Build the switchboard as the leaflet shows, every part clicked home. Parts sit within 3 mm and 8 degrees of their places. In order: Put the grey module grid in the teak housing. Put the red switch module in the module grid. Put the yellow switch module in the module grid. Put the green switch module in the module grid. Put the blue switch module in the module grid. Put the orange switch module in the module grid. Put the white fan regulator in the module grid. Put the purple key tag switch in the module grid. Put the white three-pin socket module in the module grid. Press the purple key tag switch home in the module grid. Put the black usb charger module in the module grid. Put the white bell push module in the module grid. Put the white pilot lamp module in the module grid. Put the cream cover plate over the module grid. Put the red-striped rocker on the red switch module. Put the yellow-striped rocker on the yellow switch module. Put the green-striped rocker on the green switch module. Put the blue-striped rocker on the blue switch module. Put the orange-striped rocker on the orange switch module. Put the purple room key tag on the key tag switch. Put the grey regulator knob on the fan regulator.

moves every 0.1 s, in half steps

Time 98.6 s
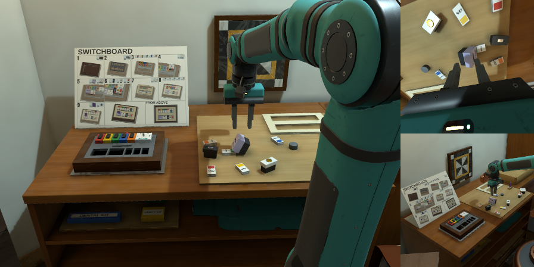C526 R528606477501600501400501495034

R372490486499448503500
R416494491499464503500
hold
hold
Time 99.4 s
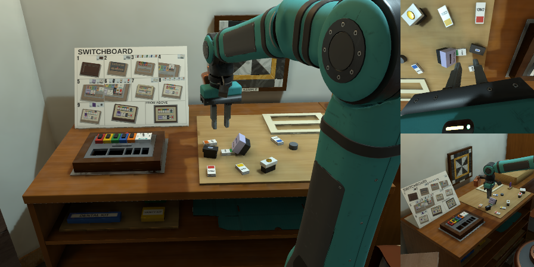C526 R515605475501600500404501472038

R519498501498460492534
R524498503496450489500
R530500504494438485500
R533502507492428481500
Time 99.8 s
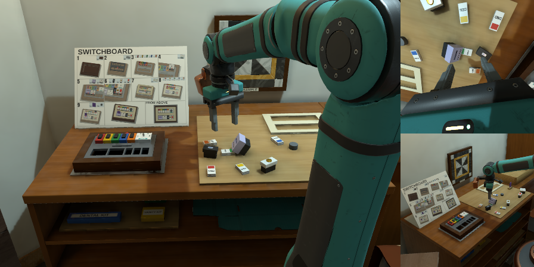C526 R519605476508600499417506445061

R536506508489420481500
R539510509487416480500
R535514506484416479500
R532518505482420480500
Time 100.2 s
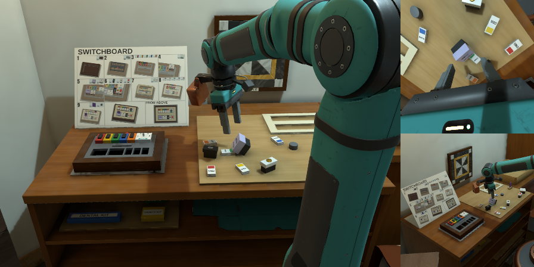C526 R525607478520598498454508412061

R523518504483428482500
R517518502485440485500
R509516500487452489500
R506512499488464491500
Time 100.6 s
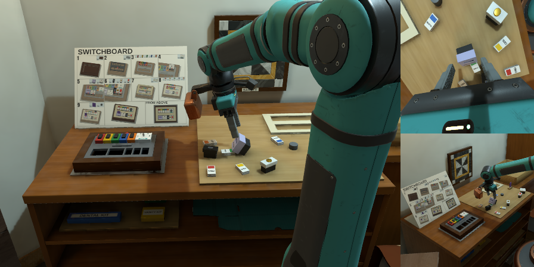C526 R527610478529596499488502401061

R504508498493478495500
hold
hold
hold
R502500499500500500500
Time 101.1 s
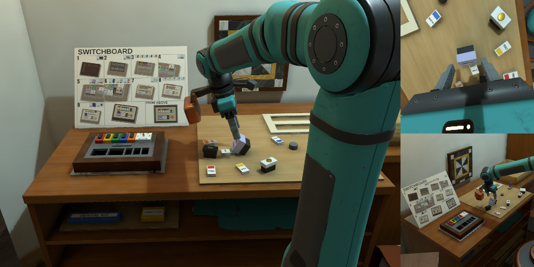C526 R528611478531595498494500400061

R506514499
R512530498
R514540497
R516542496
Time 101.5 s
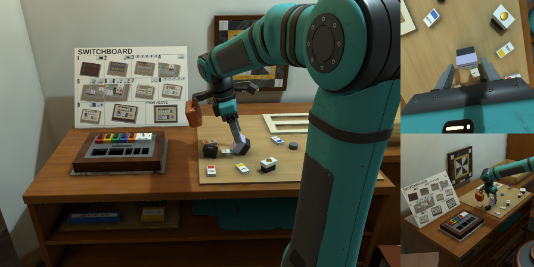C526 R529615478531595498495500400061

R512534498
R512528498
R508518498
R505510497
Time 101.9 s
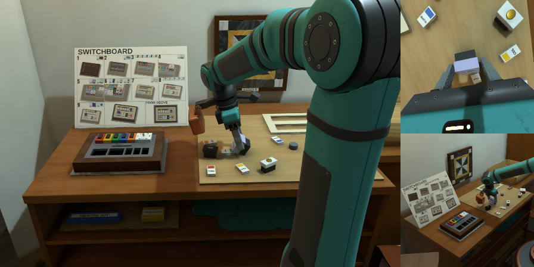C526 R531621478531595498494500400061

hold
R501500497
hold
R500500500500500500460
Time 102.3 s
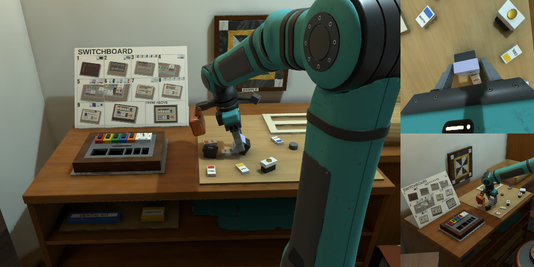C526 R531622478531595498494500400061

R502498499500500500460
R502498499500500500460
R501498497500500500490
R501498497500500500490
R499498498500500500490
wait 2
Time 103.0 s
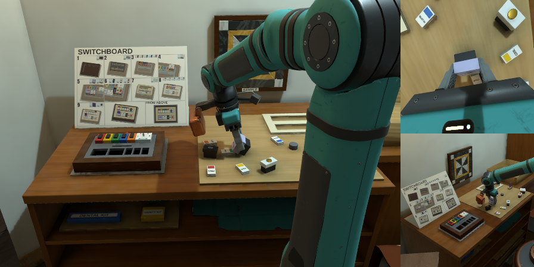C526 R531622478531595498494500400049

hold
hold
R499494498502500508500
R499492498501500515500
R496486497503500523500
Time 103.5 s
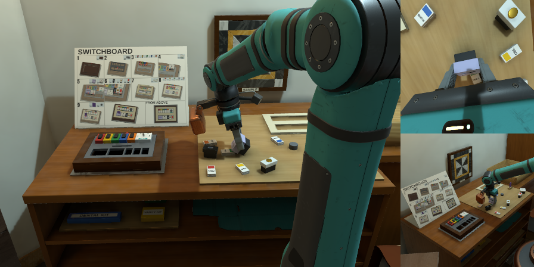C526 R531621478526596498494500400049

R497484499502500529500
R499484498502502533500
R502484499502500538500
R506488499503500544500
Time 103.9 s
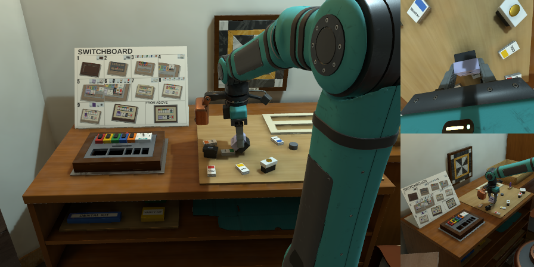C526 R530619478507600499494500400049

R512490498504500550500
R514496497503500555500
R517498498504500557500
R515502499504500557500
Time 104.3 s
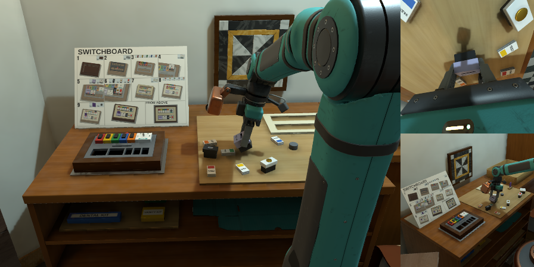C526 R533619478476597501494500400049

R515502499506500556500
R512506498504500553500
R510508497502500546500
R506508499503500539500
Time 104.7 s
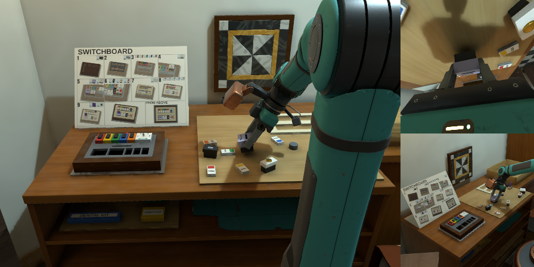C526 R535620478448585503494500400049

R502508499502500533500
R499508498502500529500
R497506499501500522500
R499508498501500515500
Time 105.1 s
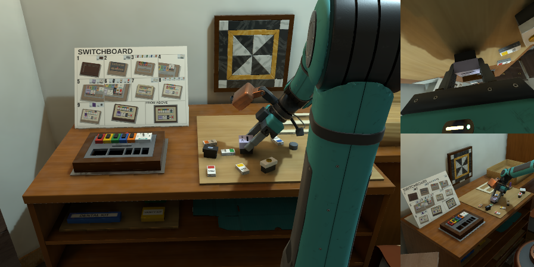C526 R535621478435576504494500400049

R499508498
R498508496
R499506498
hold
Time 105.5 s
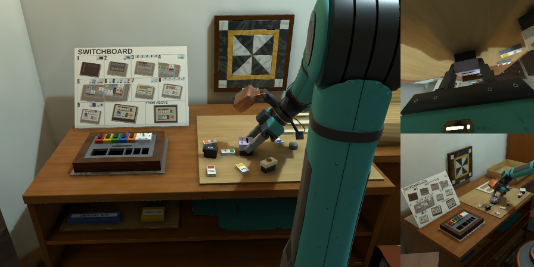C526 R535623478433574504494500400049

hold
R501500497500500500513
hold
hold
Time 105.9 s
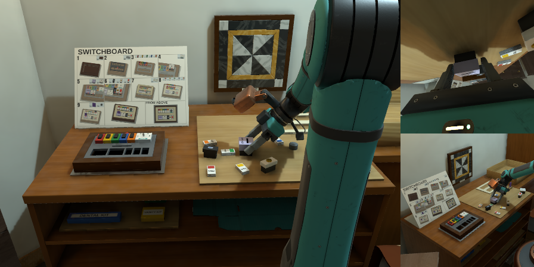C526 R535623478433574504494500400062

hold
R500496500
R506490499
R512482498
R521474497
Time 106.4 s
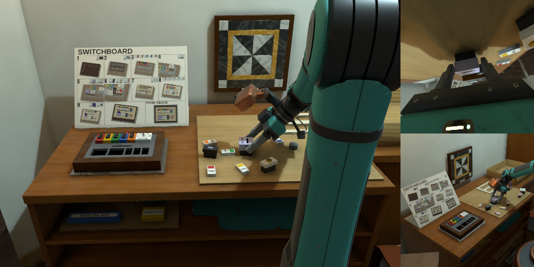C526 R536622478433574504494500400062

R526468497499502498500
R521474497492510493500
R512480498483520489500
R505486497475530484500
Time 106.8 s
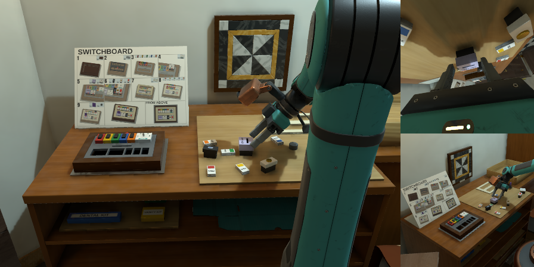C526 R539618478436577504488495401062

R502486499469538480500
R501486497463548474500
R499484498460560469500
R499482498458572464500
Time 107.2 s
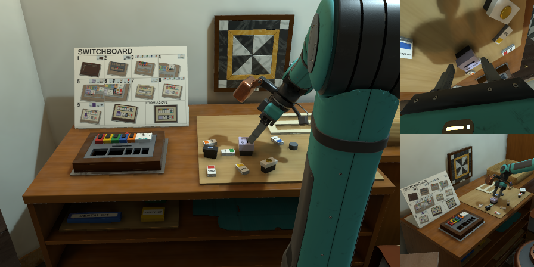C526 R539616478450586503458478412062

R495480498458580461500
R491482500462588459500
R487486500465590457500
R486488499474588460500
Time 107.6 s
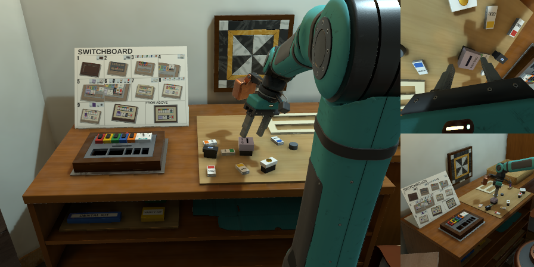C526 R538613478473596501417477449062

R486492499479582461500
R487496498488572466500
R488496500493562470500
R491498500497552477500
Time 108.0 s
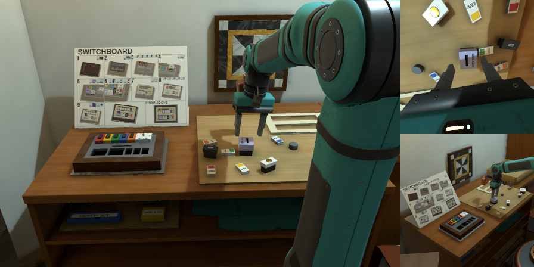C526 R536613478493600501401493490062

R493498499497542481500
R495498498498526488500
R496498497499512494500
hold
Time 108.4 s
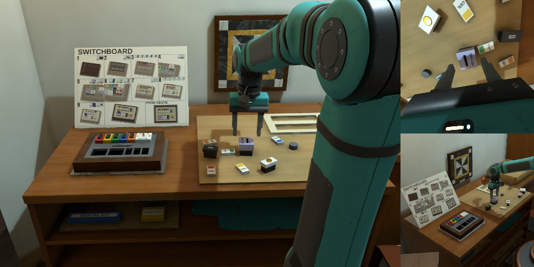C526 R535613478500600500400500505062

hold
hold
R501518497500500500496
R501534497
R501544497
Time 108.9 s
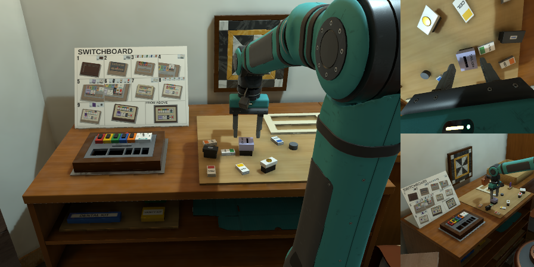C526 R535615478500600500400500505058

R499538498
R499524498
hold
hold
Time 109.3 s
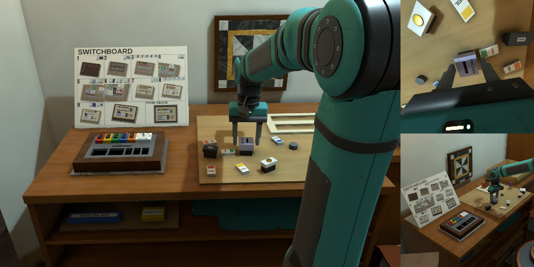C526 R535621478500600500400500505058

R501498497500502500460
R501498497500502500460
R501498497500500500460
R500498500500500500490
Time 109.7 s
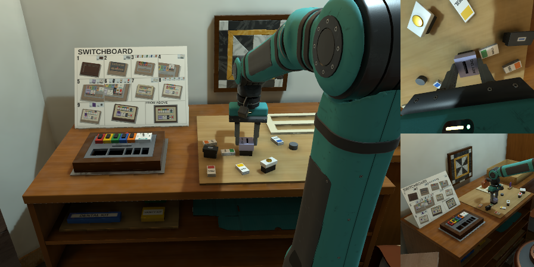C526 R535621478500600500400500505044

R500498500500500500490
R500498500500500500490
hold
R501498497
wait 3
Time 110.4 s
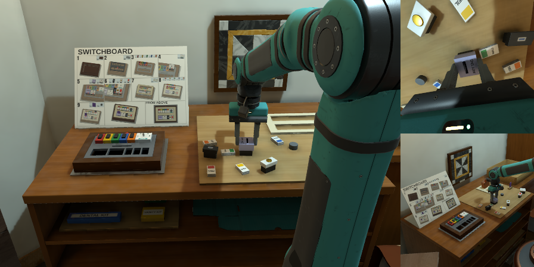C526 R535621478500600500400500505044

hold
R496472497500498500500
R486448496500494500500
R456428494500486500500
R422428490500478500500
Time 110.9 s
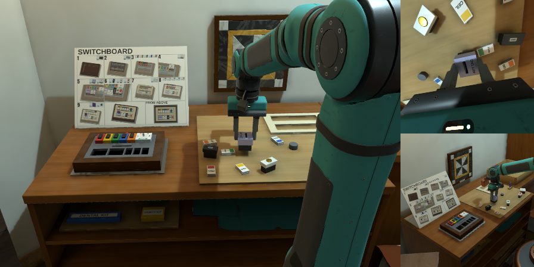C526 R533614477500600500400500502044

R389440488500468500500
R373456485501460502500
R366472484501452502500
R364482485499444503500
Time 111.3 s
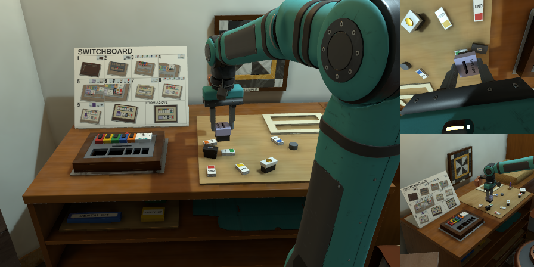C526 R513606475501600500402501481044

R362488484499436503500
R362494484499428503500
R362496484499422503500
R362496484498418501500
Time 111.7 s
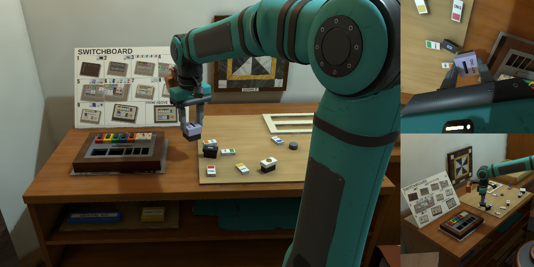C526 R490605473501600500417501445044

R362498484498418501500
R362498484499418503500
R363500483499422503500
R363498483499426503500
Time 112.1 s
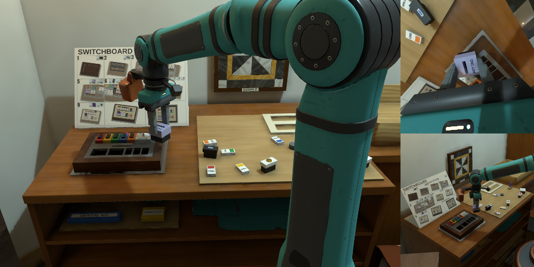C526 R467605470501600500451500413044

R362498484501434502500
R362498484501442502500
R364500485501450502500
R367502486498458501500
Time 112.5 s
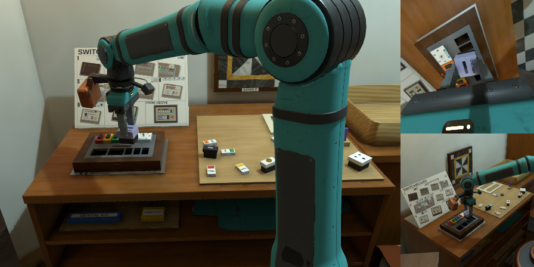C526 R444605468501600501485501401044

R379508486498466501500
R398514487498474501500
R431520490
R460522494501492502500
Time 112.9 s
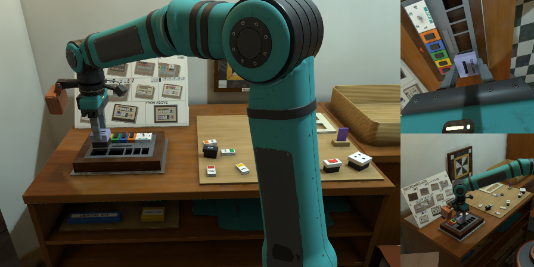C526 R425607466501600500502500400044

R485516497
hold
hold
hold
hold
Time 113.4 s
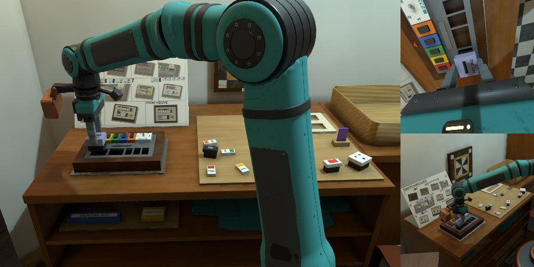C526 R423609466500600500503500400044

hold
hold
R504496498
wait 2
R504504498
R504510498
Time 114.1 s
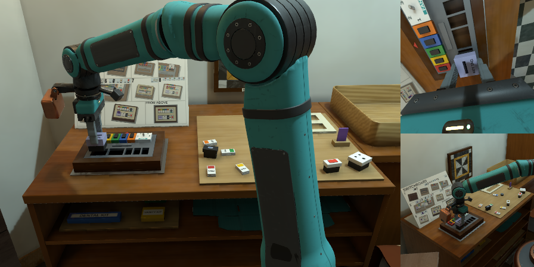C526 R424610466500600500503500400044

R504514498
R502514499
R501512497
R501514497
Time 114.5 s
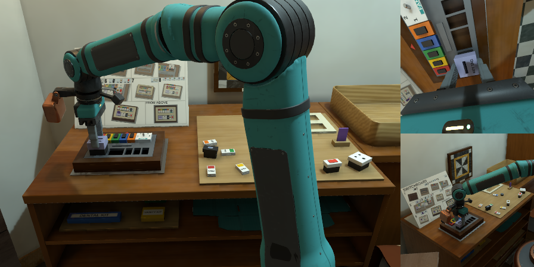C526 R424613466500600500503500400044

R501518497
R501522497
R501530497498500501500
R503524496
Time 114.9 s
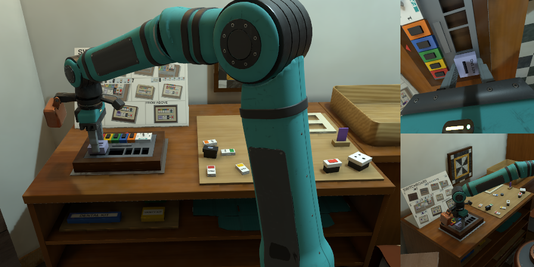C526 R424617466500600500504500400044

R503514496
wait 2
R501510497
R501516497
hold
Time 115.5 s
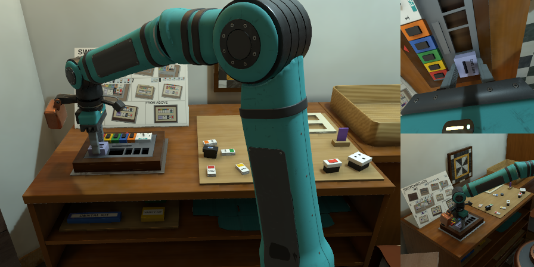C526 R424617466500600500504500400044

hold
R503508496
R503504496
R503502496
hold
hold
R503496496
R503492496
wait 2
R503492496500500500510
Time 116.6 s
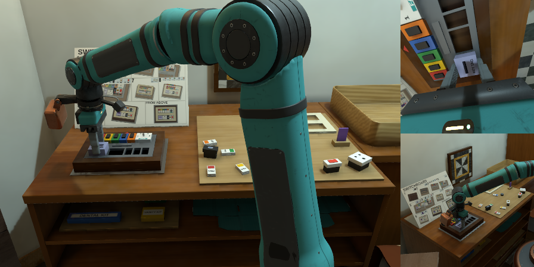C526 R424618466500600500504500400044

hold
hold
hold
hold
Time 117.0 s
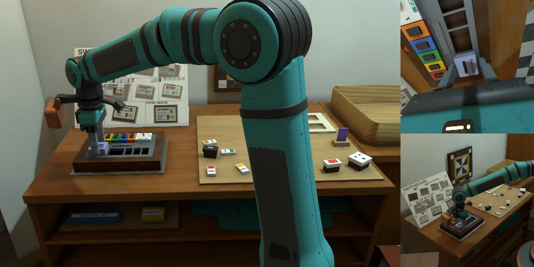C526 R424617466500600500504500400054

hold
R514476497500502500500
R532458496500506500500
R570450494500514500500
R605462493500520500503
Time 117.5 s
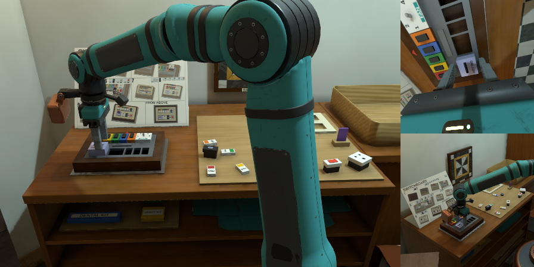C526 R428612466500600500501500400054

R630478493500528500500
R641490492500532500500
R641496492500536500500
R643498491502538499500
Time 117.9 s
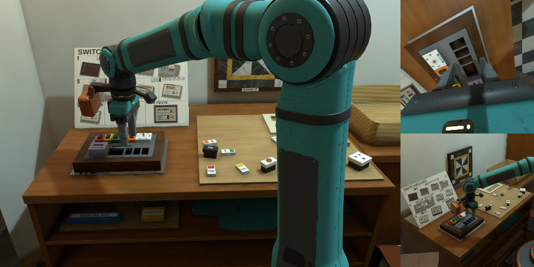C526 R450610465499600500483500401057

R643498491502542499500
R643496491501548497500
R643496491499554498500
R643498491499558498500
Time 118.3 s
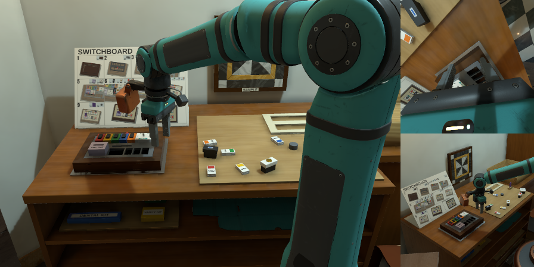C526 R474610464500600500458500409057

R643498491500564500500
R643500491502568499500
R643498491501572497500
R643498491501574497500
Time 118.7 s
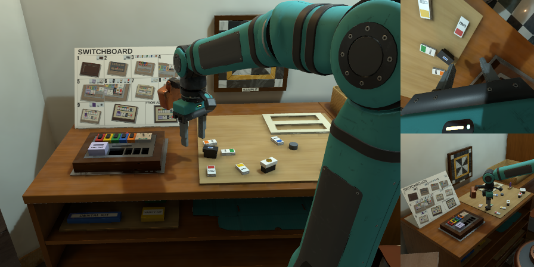C526 R497610462499600500427499432057

R641498492501578497500
R641498492501580497500
R643498491501580497500
R643498491499580498500
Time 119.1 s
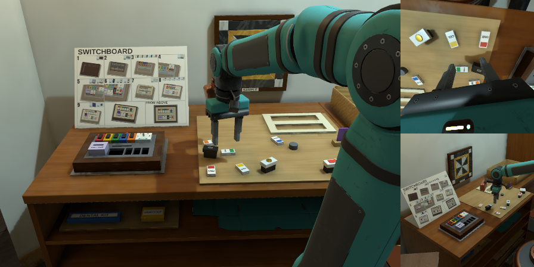C526 R521610461499600500404499471057

R643498491501578497500
R641498492501576497500
R642498493501574497500
R643498491499570498500
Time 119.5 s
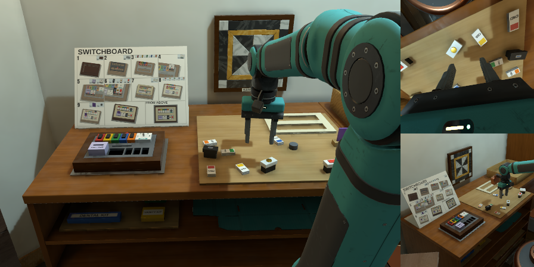C526 R544610460499600500401499516057

R643500491499566498500
R643500491498562496500
R644500492500556496500
R644498492500552496500
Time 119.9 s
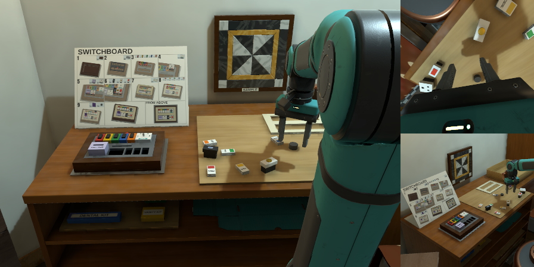C526 R568610459499600500414499550057

R644498492501546497500
R643498491499542498500
R643500491499536498500
R641504492498532496500
